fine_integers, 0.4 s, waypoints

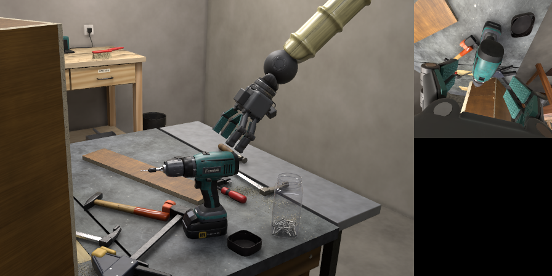R 851 -486 1144, 58 -9 -81, 17 99 1, 101. Camera 1411 516 1551, -42 -84 -33, -90 44 4
85127,-48632,114424,2166,25085,-561,10128

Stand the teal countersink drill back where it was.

90146,-49549,107413,2186,25103,-555,10129
